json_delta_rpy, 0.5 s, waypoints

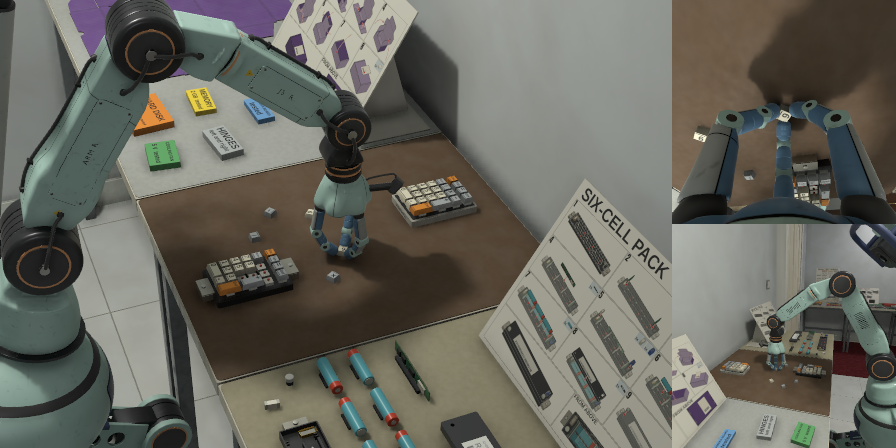R 456 -42 15, 0 -1 -100, -65 -76 1, 14, tips 0 -14 146, 14 8 146, -13 7 146. Base. Camera -119 -1418 1199, 30 74 -61, 93 -37 1

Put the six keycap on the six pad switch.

{"arm": {"position": {"x": -12.8, "y": -1.6, "z": 37.4}, "rotation": {"roll": 0.0, "pitch": -0.1, "yaw": 9.2}, "grip": 0.00, "thumb": {"thumb_x": 0.0, "thumb_y": 2.8, "thumb_z": -1.1}, "index": {"index_x": -6.6, "index_y": -2.9, "index_z": -2.7}, "middle": {"middle_x": 6.2, "middle_y": -3.1, "middle_z": -2.4}}, "base": {"forward": -0.1, "left": 0.0, "turn_left": 0.0}}
